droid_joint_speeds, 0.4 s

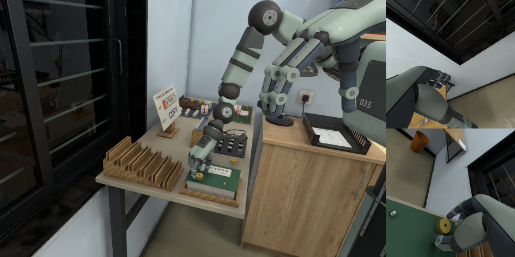R joints 116 5 -1 105 -23 16 -43, 509 -143 889, 0 0 -100, 80 59 0, 22, tips 12 15 104, 13 63 105, 6 37 62, -9 34 55. L joints 154 45 55 108 70 -14 -30, 492 242 1245, 0 0 -100, -100 0 0, 81, tips 13 10 103, 18 -89 104, 3 -89 105, -11 -90 102. Torso joints 805. Base. Camera 661 472 1315, -17 -90 -40, -98 15 8

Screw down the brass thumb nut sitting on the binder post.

[-0.42, 0.03, -0.26, -1.16, -0.98, -1.72, -1.26, 0.73, 0.000, 0.000, 0.000, 0.000, 0.000, 0.000, 0.000, 0.000, 0.000, 0.000, 0.000, 0.000, 0.00, 0.00, 0.00, 0.00, 0.00, 0.00, 0.00, 0.00, 0.000, 0.000, 0.000, 0.000, 0.000, 0.000, 0.000, 0.000, 0.000, 0.000, 0.000, 0.000, 0.000, 0.000, 0.000, 0.000]
